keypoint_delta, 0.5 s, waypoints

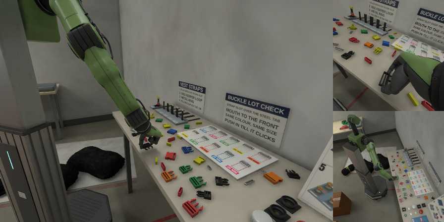R -84 400 686, -24 95 21, 76 4 65, 27, tips 15 15 124, 16 69 125, 6 44 65, -10 42 58. Base. Camera 439, 0 32 95, 100 -1 0

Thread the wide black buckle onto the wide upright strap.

R595400519442461519418474499t502522496i503480494m500501498r500501498 B500500500
